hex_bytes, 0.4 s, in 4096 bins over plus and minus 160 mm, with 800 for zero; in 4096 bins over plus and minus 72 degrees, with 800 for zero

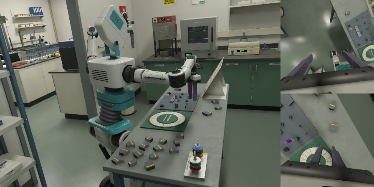R 300 558 1432, 0 100 -1, 40 -1 -92, 38. L -138 242 2001, 0 100 0, 72 0 -69, 128. Base. Camera 1519, -3 32 95, 100 10 0

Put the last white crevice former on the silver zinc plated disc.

9A427589D8067FA7F2B4E800800800800800800000800800800
